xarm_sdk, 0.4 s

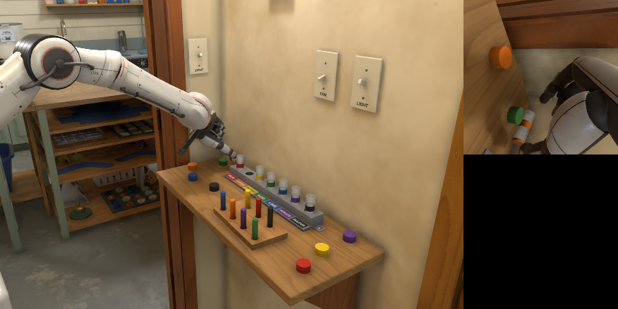R 911 205 51, 72 -9 -69, 12 99 -1, 52, tips 21 16 177, 21 117 178, 9 62 106, -14 57 94, -31 55 84. Camera 161 -786 528, 58 73 -37, 78 -62 -1
arm.set_servo_cartesian([911.2, 205.3, 51.4, -179.4, 46.2, 173.8])
arm.set_gripper_position(327)
arm.move_thumb(21.3, 15.7, 176.7)
arm.move_index(21.4, 117.2, 178.0)
arm.move_middle(8.8, 61.6, 105.8)
arm.move_ring(-14.3, 57.0, 94.0)
arm.move_little(-30.7, 54.9, 84.4)

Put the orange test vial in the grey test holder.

arm.set_servo_cartesian([915.8, 204.1, 46.6, -179.4, 46.2, 173.8])
arm.move_thumb(21.3, 15.6, 176.7)
arm.move_index(20.7, 117.8, 178.0)
arm.move_middle(8.8, 61.5, 105.8)
arm.move_ring(-14.5, 57.1, 94.2)
arm.move_little(-30.3, 54.9, 84.4)
